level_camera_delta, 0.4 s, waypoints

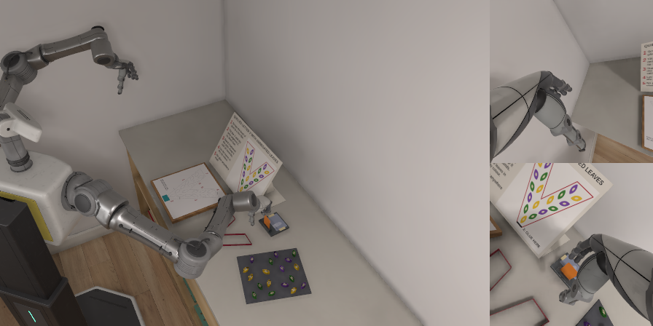R 76 1441 1225, 1 100 3, 64 -3 76, 73, tips 11 6 134, 25 95 135, 7 95 135, -11 43 71. L -490 1054 1630, 0 100 0, -29 0 -96, 104, tips 9 10 133, 25 -112 135, 6 -113 135, -11 -113 131. Base. Camera 1547, 1 68 73, 100 -1 0

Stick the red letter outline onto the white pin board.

R420519467496445504501t500500500i500500500m500500500r500500500 L500500500500500500500
